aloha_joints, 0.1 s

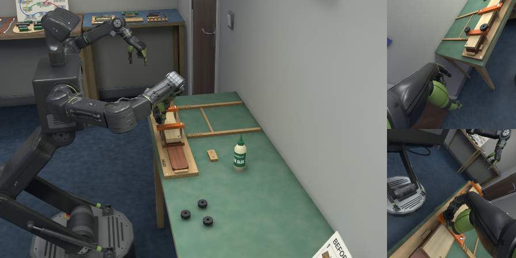R joints 103 52 -96 101 131 -76 -64, 407 -160 116, 0 -1 -100, -32 95 -1, 23, tips 15 29 124, 23 68 125, 7 65 124, -10 43 56, -22 42 51. L joints 134 98 -109 107 105 -80 -21, 371 438 151, 1 0 -100, -84 55 0, 49, tips 15 -3 125, 15 -90 126, 6 -44 74, -10 -40 66, -21 -39 60. Torso joints 337. Base. Camera 235 -1685 916, 17 86 -48, 98 -20 0
[2.334, 1.713, -1.900, 1.876, 1.835, -1.398, -0.359, 0.51, 0.015, -0.003, 0.125, 0.015, -0.090, 0.126, 0.006, -0.044, 0.074, -0.010, -0.040, 0.066, -0.021, -0.039, 0.060, 1.806, 0.915, -1.668, 1.758, 2.290, -1.325, -1.111, 0.24, 0.015, 0.029, 0.124, 0.023, 0.068, 0.125, 0.007, 0.065, 0.124, -0.010, 0.043, 0.056, -0.022, 0.042, 0.051, 0.337, 0.000, 0.000, 0.000]

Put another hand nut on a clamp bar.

[2.334, 1.713, -1.900, 1.876, 1.835, -1.398, -0.359, 0.51, 0.015, -0.003, 0.125, 0.015, -0.090, 0.126, 0.006, -0.043, 0.073, -0.010, -0.040, 0.066, -0.021, -0.039, 0.060, 1.800, 0.923, -1.664, 1.759, 2.292, -1.320, -1.122, 0.08, 0.017, 0.046, 0.119, 0.021, 0.056, 0.122, 0.007, 0.060, 0.123, -0.011, 0.043, 0.056, -0.021, 0.041, 0.051, 0.337, 0.000, 0.000, 0.000]
